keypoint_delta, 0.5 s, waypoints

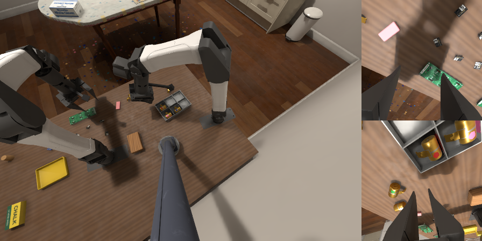R -158 548 326, -27 96 -9, 28 -1 -96, 24. L -448 527 290, 3 100 -2, -61 0 -79, 75. Camera 619, 0 93 36, 100 0 0

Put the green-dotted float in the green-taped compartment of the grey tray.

R455500538499500455542501482 L500500500500500500500500500
